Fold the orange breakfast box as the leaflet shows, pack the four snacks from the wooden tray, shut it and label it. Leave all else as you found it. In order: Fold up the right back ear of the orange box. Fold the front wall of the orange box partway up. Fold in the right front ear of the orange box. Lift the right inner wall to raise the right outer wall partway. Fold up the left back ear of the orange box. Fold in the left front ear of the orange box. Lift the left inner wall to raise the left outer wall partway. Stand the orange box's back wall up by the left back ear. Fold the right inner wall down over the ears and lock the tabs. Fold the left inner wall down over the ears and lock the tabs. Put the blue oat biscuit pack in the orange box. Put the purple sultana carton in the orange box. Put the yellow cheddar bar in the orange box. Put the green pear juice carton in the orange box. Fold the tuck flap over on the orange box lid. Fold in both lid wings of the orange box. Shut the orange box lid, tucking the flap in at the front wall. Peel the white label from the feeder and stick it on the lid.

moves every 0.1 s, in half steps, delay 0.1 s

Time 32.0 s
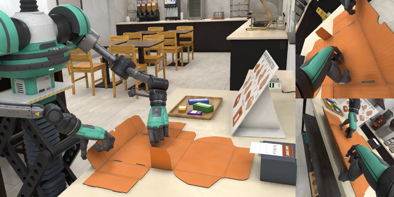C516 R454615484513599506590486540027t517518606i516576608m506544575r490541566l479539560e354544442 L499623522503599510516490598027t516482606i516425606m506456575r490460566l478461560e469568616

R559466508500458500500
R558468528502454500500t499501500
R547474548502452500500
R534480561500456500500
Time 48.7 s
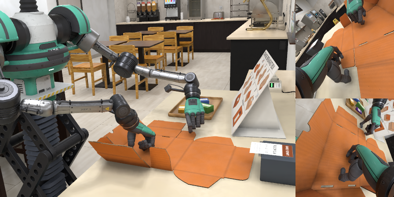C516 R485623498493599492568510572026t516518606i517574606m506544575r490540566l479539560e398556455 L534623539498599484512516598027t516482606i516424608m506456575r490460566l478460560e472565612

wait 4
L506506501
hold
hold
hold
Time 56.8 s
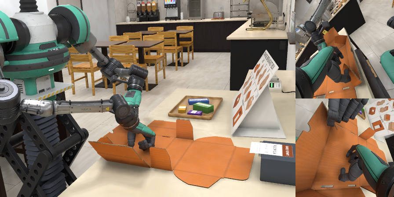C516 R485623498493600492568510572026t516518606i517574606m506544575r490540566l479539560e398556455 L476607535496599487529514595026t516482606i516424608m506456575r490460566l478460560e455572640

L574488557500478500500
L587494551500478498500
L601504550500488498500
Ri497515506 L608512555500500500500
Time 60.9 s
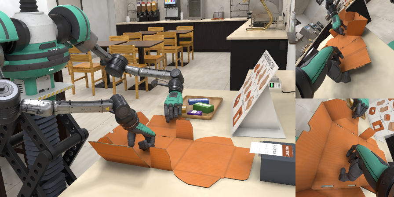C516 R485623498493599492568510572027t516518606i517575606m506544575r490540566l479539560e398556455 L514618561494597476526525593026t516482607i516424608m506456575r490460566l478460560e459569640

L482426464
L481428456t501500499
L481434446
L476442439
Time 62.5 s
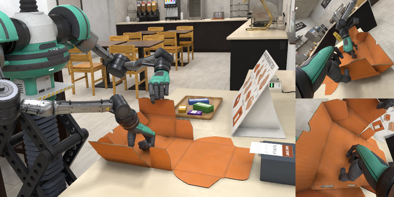C516 R485623498493599492568510572026t516518606i517574606m506544575r490540566l479539560e398556455 L502589540495596474521527594026t517482606i516424608m506456575r490460566l478460560e462567638

Ri497515506 L518474548
L511492518504498501500
L506502501
hold
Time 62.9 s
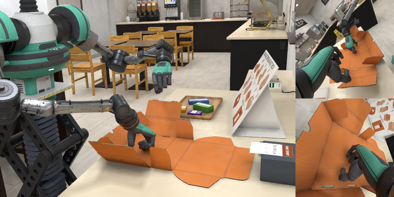C516 R485623498494600492568510572026t516518606i517574606m506544575r490540566l479539560e398556455 L505585548496597476519524595026t517482606i516424608m506456575r490460566l478460560e462564642

hold
L533522475t500496500i501505500
L564542448502498500500
L586560423502496500500t500496500i500505500
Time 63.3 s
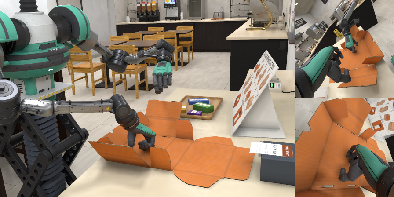C516 R485623498494599492569510572027t516518606i517575606m506544575r490540566l479539560e398556455 L508587546495597477519524595023t516480606i517427608m506456575r490460566l478460560e465565636

L593564416504496501500i500503500
L593566418504496499500
L583566427502496498500t500498500
L559564449502496498500t501500500i500502499m500500499
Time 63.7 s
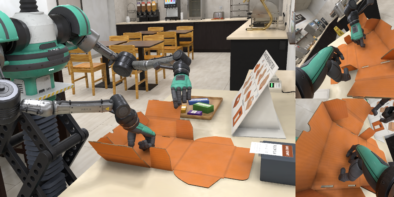C516 R485623498494600492568510572026t516518606i517574606m506544575r490540566l479539560e398556455 L525599530496598479517521596018t516477606i517431608m506456575r490460566l478460560e473564614

L535560471t501496499i501505498m500500498r500500498l501500498
L518552489t501500500i500501500m500500499r499500500l501500500
L509544495t500497499i500503499m500500499r500500499l500500499
L504528499t500500501i500497501m500500501r500500501l500500501
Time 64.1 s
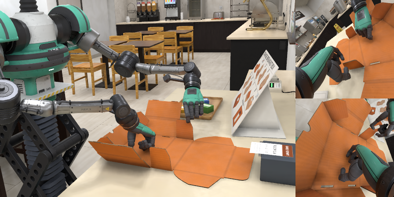C516 R485623498494600492568510572026t516518606i517574606m506544575r490540566l479539560e398556455 L531609525496598480516521597015t518475606i517434607m506456573r490460565l479460559e474563606

hold
Lm500500502
hold
hold
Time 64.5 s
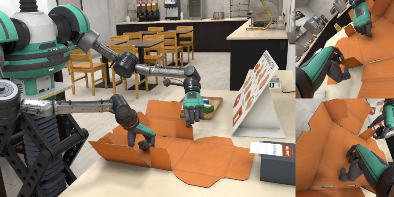C516 R485623498494600492568510572026t516518606i517574606m506544575r490540566l479539560e398556455 L531611525497598480516521597015t517474607i518431607m506456574r490460566l479460559e474563606

hold
Lt500495500i500505500
hold
Li500505500
Li500505500
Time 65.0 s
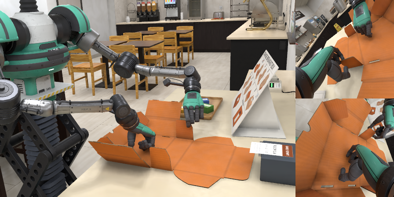C516 R485623498494600492568510572026t516518606i517574606m506544575r490540566l479539560e398556455 L531611525497598480515521597009t517470607i518435608m506456574r490460566l479460559e474564606

Lt500499500i501505500
Lt500498500i501505500
Lt500497500i500505500
Lt500497500i500505500
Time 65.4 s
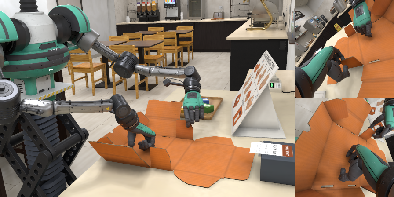C516 R485623498494600492568510572026t516518606i517574606m506544575r490540566l479539560e398556455 L531611525497598480515521597004t517468607i519441608m506456574r490460566l479460559e474563606

Lt500497500i500505500
Lt500497500i500499500
Lt500497499i500499499
Lt500497499
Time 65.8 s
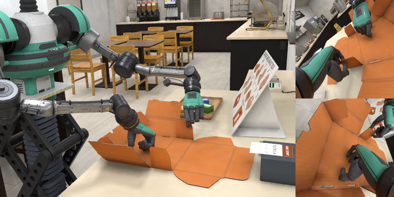C516 R485623498494600492568510572026t516518606i517574606m506544575r490540566l479539560e398556455 L531611525497598480515521597000t517464607i518443608m506457574r490460566l479460559e474563606

Lt500497500
Lt500497500
Lt500497500
Lt500496500
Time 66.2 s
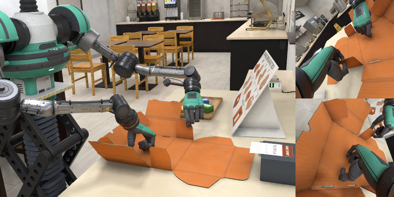C516 R485623498494600492568510572026t516518606i517574606m506544575r490540566l479539560e398556455 L531611525497598480515521597000t517460606i518442608m506457574r490460566l479460559e474563606

hold
Lt501498498i501504498m500500499
Lt501493495i502509495m500500497r500500497l500500498
Ri498515506 Lt502488491i503514492
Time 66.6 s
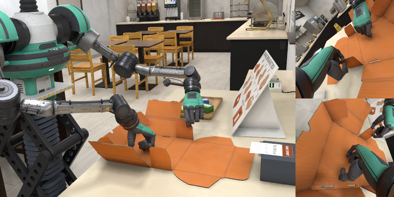C516 R485623498494600492568510572026t516518606i517574606m506544575r490540566l479539560e398556455 L531612525497598480515521597000t517459606i519443607m506456573r490460565l479460559e474564606

Lt502487491m500500497r500500497l501500497
Lt503486491i503514492m500500497r500500497
L505502497m500500497r500500497l501499498
L503502494m500500497r500500497l500500498
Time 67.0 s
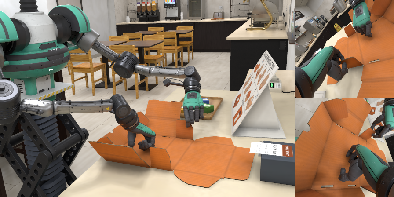C516 R485623498494600492568510572026t516518606i517574606m506544575r490540566l479539560e398556455 L531612525497598480516521597000t517459606i519444608m506456569r490460561l479460556e474563606

L502502490m500500497r500500497l500500498
L500502486
Ri497515506 L501502484t503486490i503514491m500500497r500499498l500499498
L501502484
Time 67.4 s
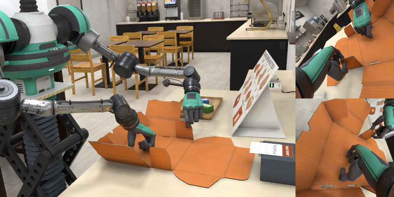C516 R485623498494600492568510572026t516518606i517574606m506544575r490540566l479539560e398556455 L530612523496598480516520597000t517459606i518444608m506456566r490460558l479460553e473564605

L501500484
L498496488500500498500m500499498r500499499l500499498
L493492493501502496500
L486486500503506494500
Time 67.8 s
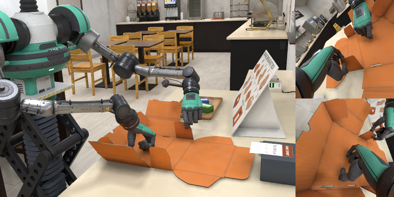C516 R485623498493599492568510572026t516518606i517574606m506544575r490540566l479539560e398556455 L529611522498598481517519597000t517460606i519444608m506455563r490459557l478458551e473564605

L479484505503508494500r499499499
L474484508505510493500
L470484509505510493500
L465486512506510491500e496504538
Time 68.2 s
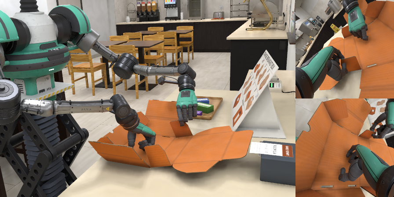C516 R485623498493600493568510572026t516518606i517574606m506544575r490540566l479539560e398556455 L524608523502599485524514596000t516459606i519445608m506455563r490458556l478458551e472565610

L463492514506510491500
Ri497516506 L461496514505512493500
L462502512503510494500
L461506514501508494500
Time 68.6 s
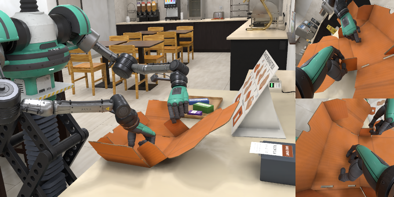C516 R485623498493600492568510572026t516518606i517574606m506544575r490540566l479539560e398556455 L518607527508599487530510595000t515459605i519444608m506455563r490458556l478458551e470566617

L461510514501504496500t506486492r500499499
L465516514500504498500
L468520511
L470522511t505487494i503514490
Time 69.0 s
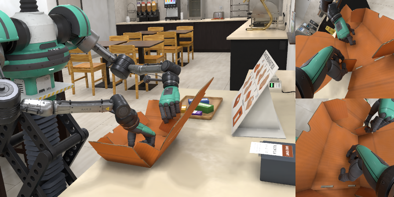C516 R485623498494600492568510572026t516518606i517574606m506544575r490540566l479539560e398556455 L511608530511598487532509594000t516459604i519444609m506455563r490457556l478458551e467569623

L474522510
Ri497516506 L478520509
L485518504
hold
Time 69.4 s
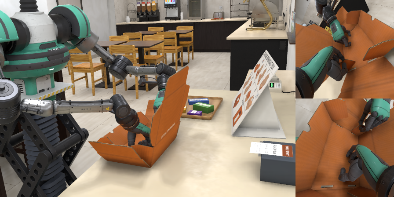C516 R485623498494600492568510572026t516518606i517574606m506544575r490540566l479539560e398556455 L507611531511599487532509594000t517459605i519444609m506455563r490457556l478458551e465570627

hold
hold
R494516497
R494500497
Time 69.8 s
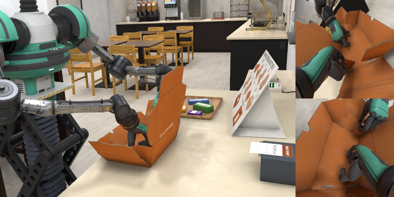C516 R485623498493599492568510572027t516518606i516575606m506544575r490540566l479539560e397556455 L507611531511599487532509594000t517459605i519444609m506455563r490457556l478458551e465570627

R497476495495504505500
R498452489496512501500i498513504
R493428470496530497500i500503500
R486412453499548492500i502490497 L498506502
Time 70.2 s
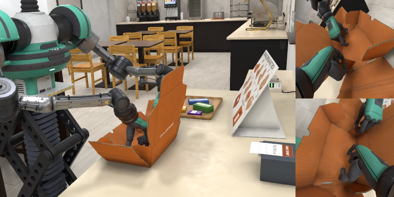C516 R484614496492599491575512565034t516518606i514589612m506544575r490540566l479539560e395553452 L507611531510599487532509594000t518459605i519444608m506455563r490457556l478458551e465570627

R474406439502564488500i502488496
R462406435505574485500i501490497 Li503514489
R452406435507576481500
R447408440508576479500
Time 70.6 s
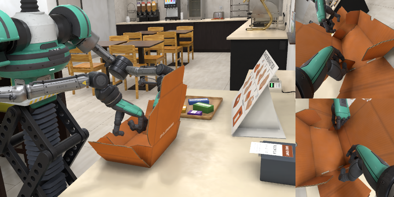C516 R477595483500600496597501524027t516518606i516576608m506544575r490540566l479539560e378546443 L507611531511599487532509594000t518459605i519444608m506455563r490457556l478458551e465570627

R448418449507568481500e419456476
R456430458507558485500
R474458473506536491500 L498506500502500500500t503488495
hold
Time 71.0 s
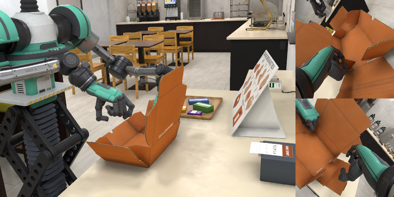C516 R469581475511599498598489485027t516518606i516576608m506544575r490540566l479539560e365538439 L507611531511599487532509594000t518459605i519445608m506455563r490457556l478458551e465570627

hold
hold
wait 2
R498500500
hold
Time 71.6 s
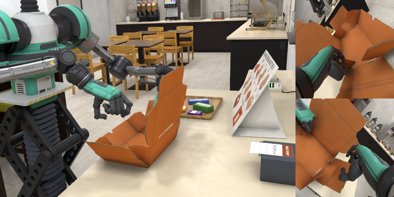C516 R469581475511599499598489484027t516518606i516576608m506544575r490540566l479539560e365538439 L507611531511599487532509594000t518459605i519445608m506455563r490457556l478458551e465570627

R498500500
hold
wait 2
Rt500500501i500501502 Lt502488495i503514488
Rt502496508i500507510m500501511
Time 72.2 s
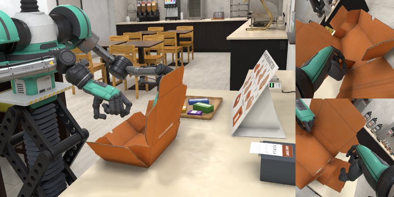C516 R469581475511599499598489484027t516518606i516576608m506544575r490540566l479539560e364538439 L507611531511599487532509594000t518459605i519445608m506455563r490457556l478458551e465570627

Rt502487515i501518516m499514534
Rt500477515i505524513m499537546
Rt498476508i507519505m501557535 L500506502
Rt500484502m501547515
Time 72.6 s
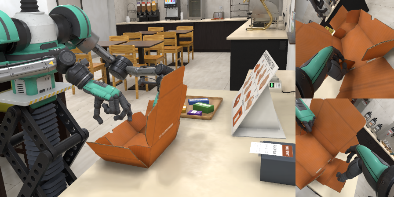C516 R469581475511599499598489484081t517495624i520602625m505579624r490540566l479539560e364538439 L507611531511599487532508594000t518459605i519445608m506455563r490457556l478458551e465570627

Rt499493499i503503499m501527501
Rt499498499m500509499
Ri501501500
hold
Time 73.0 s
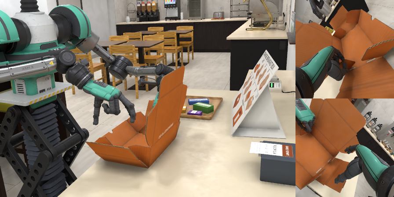C516 R469581475511599499598489484096t516488623i523606624m506606625r490540566l479539560e364538439 L507611531511599487532508594000t518459605i519445608m506455563r490457556l478458551e465570627

hold
hold
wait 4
R484512475499506494500t500509502i500492501m500495500
R467524446496510487500
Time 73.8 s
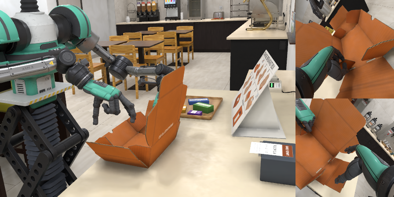C516 R469581475511599499598489484096t516488623i524605624m506606625r490540566l479539560e363538439 L507611531511599487532509594000t518459605i519445608m506455563r490457556l478458551e465570627

R452536423495514483500i500494500m500495500
R447538416495516479500t499501500i500499500m500499500
R445542420496516477500t499506501i500497501m500497501l500500499
R445544432492516474500t499500500i500499500m500497500l499500500
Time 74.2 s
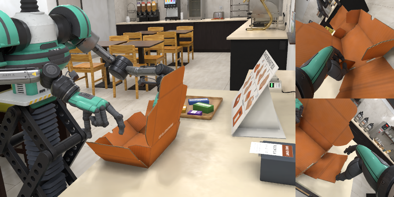C516 R459588460523597493594476475088t515497625i524597625m506601625r490540566l479539560e345528440 L507611531511599487532508594000t518459605i519445607m506455563r490457556l478458551e465570627

R449544465491514472500t500502500i500498500l500500499
R454540498489510470500t501507501i500496501m500496500r500500498l500501498
R459536517490508466500t500498500i500501500m500499500r500500501l501500500
R457540527486508461500r500500501
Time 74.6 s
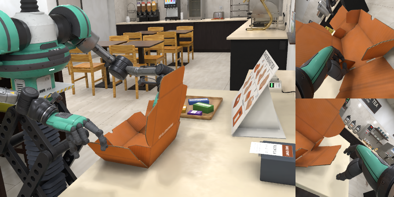C516 R450596454540590485585457470078t515502625i524594626m506596625r490540565l478539558e339524442 L507611531511599487532509594000t518459605i519445607m506455563r490457556l478458551e465570627

R456544535485508457500t500495499
R468530531489506468500
R487512516
R500500502499500496500
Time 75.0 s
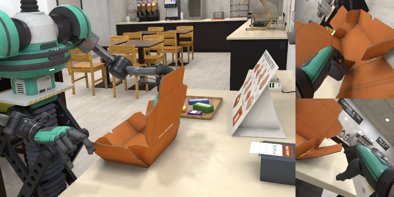C516 R443603459559577476571436471085t515497625i524596625m506597625r490540566l479539559e339531443 L507611531511599487532508594000t518459605i519445607m506455563r490457556l478458551e465570627

hold
hold
hold
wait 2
R502498500
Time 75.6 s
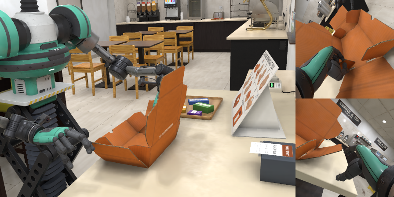C516 R443603459560577476571436471085t515497625i524596625m506597625r490540566l479539559e339530443 L507611531511599487532508594000t518459605i519445607m506455563r490457556l478458551e465570627

Lt502489495
hold
hold
R504500523502506502500 L498514500
R508500548501512504500 L496520499500502500500
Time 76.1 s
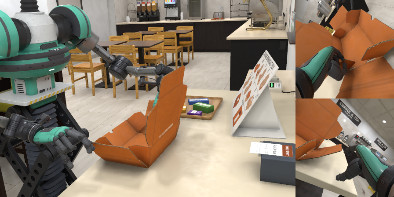C516 R443602460559577475571436470085t515497625i524596625m506597625r490540566l479539559e340531443 L507611531511599487532509594000t518459605i519445607m506455563r490457556l478458551e465570627

R517498568501512504500 L496528499
R525498571501510504500e535568508 L498532500
R528498572500508500500e540574513 L500528498502502502500
R529500568497508495500e543580519 L500520500
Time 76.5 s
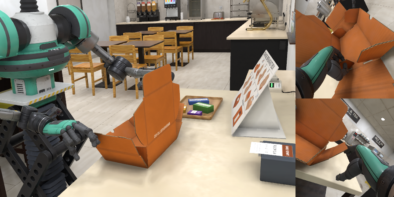C516 R447602474556578471569437464085t515497625i523597625m506597625r490540566l479539559e346545444 L506614530511599487533509594000t519460606i519445606m506455562r490457556l478458551e464571626

R526504561495510493500 L500520502
R525504555495508491500 Lt501486493i503513491
R520504538497504495500 L496518501500502502500
L494518501
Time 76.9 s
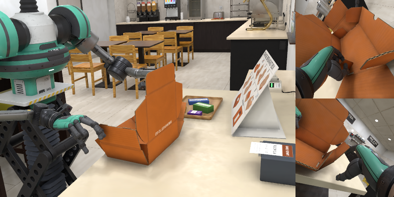C516 R450602484559574467563432461085t515497625i520597625m506597625r490540566l479539559e352558449 L507615531511599487533509594000t520462608i519446605m506455562r490457556l478458551e464571626

hold
hold
R508508528494498499500i505499500 L499516506502506502500
R505510554489496492500 L504516513502508502500t500484490i503512492
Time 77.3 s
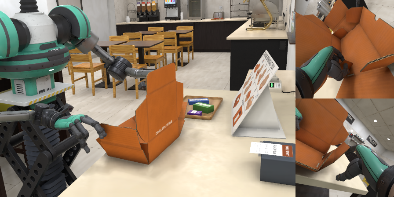C516 R450603485560572466561431462085t515497625i520597625m506597625r490540566l479539559e352559450 L507615531511599487534509594000t520462608i519446605m506455562r490457556l478458551e464571626

R506512570488502490500 L508518515500510502500
R513512569489510492500i506500501 L506518513500510502500
R517508554494522497500i504500501 L509516510
R522504536499528504500i503500500e546560563 L509516508
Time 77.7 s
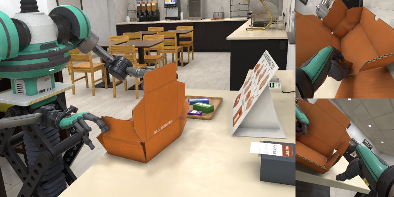C516 R452604498563566458554425462085t515497625i526597626m506597625r490540566l479539559e358573461 L509615534510598486539509592000t519462608i519446605m506454562r490457556l478458551e465570626

R532494516508520515500 Li502511494
R539486498516504525500i500499500
R545482485521488532500
R548482480523480532500i499500500
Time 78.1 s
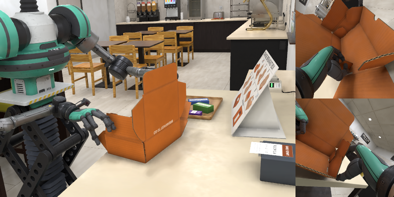C516 R458603499550578461561437453085t515497625i526596626m506597625r490540566l479539559e364576464 L509615534511598486539509592000t520462608i520447605m506454562r490457556l478458551e465570626

R552484478520476528500i499501500 Lt500483489
R552488482516474523500
R546496492511472518500i500502500
R536500500508472513500i501502499
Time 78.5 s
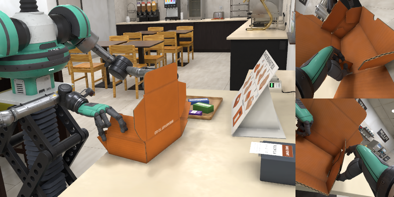C516 R467601496541589478578454458086t513495624i522595626m506597625r490540566l479539559e366570457 L509615534511598486538509592000t520462608i520446606m507454562r490457556l478458551e465570626

R523502506505482509500
Rt502503500e508488489 L498518500502502502500t500482488i502510494
Rt503504501i503502500
Rt504505501i504502500
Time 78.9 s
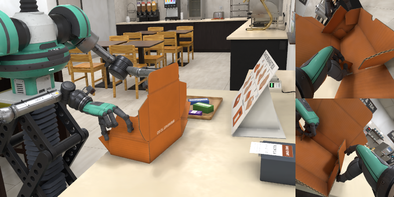C516 R469601496539590482583457463088t513494624i522597625m506597625r490540566l479539559e368567455 L509615533510599487538508592000t519462608i519446606m506454561r490457556l478458551e465570626

Ri504501500
R502504502500498500500t505500501i505507500m500505500
R495502503500496500500t505496500i505509499m500509500
R488502502500494498500t505495500i504507498
R480502501499494496500t503496499i503504498
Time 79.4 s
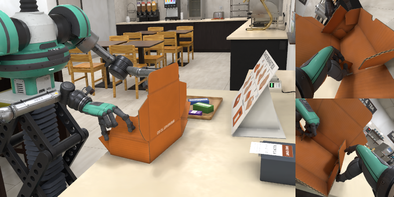C516 R468600496540590483583457465096t517491624i525605625m506603625r490540566l479539559e366566454 L509615533510599487538509592000t519462608i519446606m506454561r490457556l478458551e465570626

R473504504497494491500t499498500
R470508507494496487500t497500500 Li502510495
R467512513493500483500i501503499
R467516517491502478500
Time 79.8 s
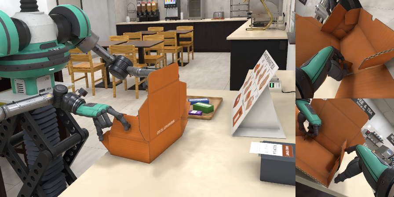C516 R463601497547586482580450468096t516489623i526605624m506605625r490540566l479539559e360565453 L509615534510599487539509592000t519462608i519446606m506454561r490457556l478458551e465570626

R466516521490502476500i500502499
R468514519490502476500
R477510514493502483500i500498501 Lt500482487i502510496
Ri500498501
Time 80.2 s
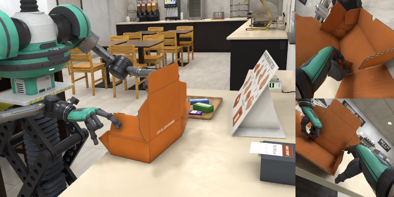C516 R456603501560576476571436471096t515489623i525609623m506605625r490540566l479539559e354567457 L509615534510599487539509592000t519462608i519446606m506454561r490457556l478458551e465570626

R500502502498500498500i500497501 L498516502
Ri500496501
Ri500496501
hold
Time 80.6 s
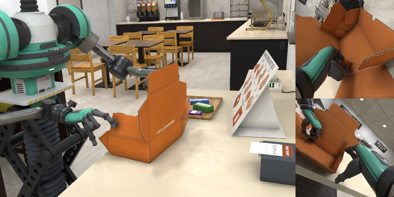C516 R456604501561575475569434472096t515489623i524606624m506605625r490540566l479539559e354568457 L509615534510599487539508592000t519462608i519446607m506454561r490457556l478458551e465570626

Ri500497501
R502502502500504500500i500496501
R500502510498510498500i500495501
R503504517499520496500i500494502
R508502524498530498500i500494502
